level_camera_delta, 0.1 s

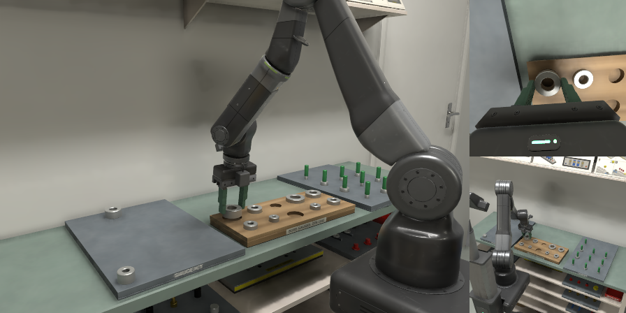R -8 363 965, -8 99 11, 82 0 58, 53. Base. Camera 420, 0 23 97, 100 0 0

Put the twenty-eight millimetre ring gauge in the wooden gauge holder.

R501505500500500500486 B500500500
